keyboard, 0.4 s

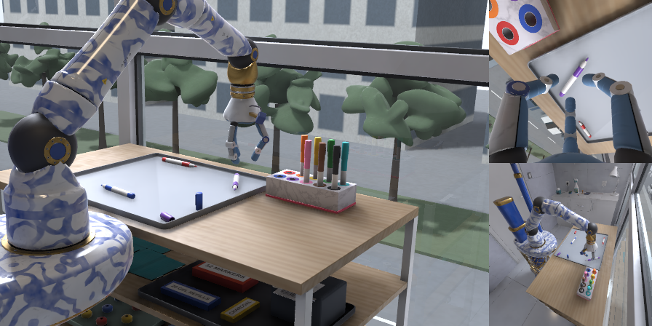R 2 352 1414, 2 100 6, -100 2 2, 42, tips 0 -29 147, 25 15 147, -25 14 147. Base. Camera 1222, 1 25 97, 100 -2 0

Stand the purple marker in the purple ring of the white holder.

> a17 f34 w5 e1
